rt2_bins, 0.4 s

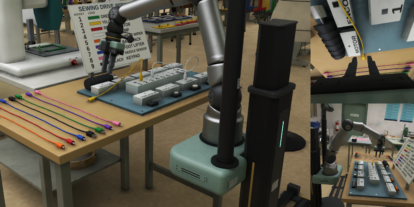R 538 112 116, 1 29 -96, -100 6 1, 28. Base. Camera -643 1134 539, 63 -70 -34, -74 -67 1

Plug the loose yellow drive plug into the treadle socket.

0 129 141 113 145 127 127 184 128 128 128
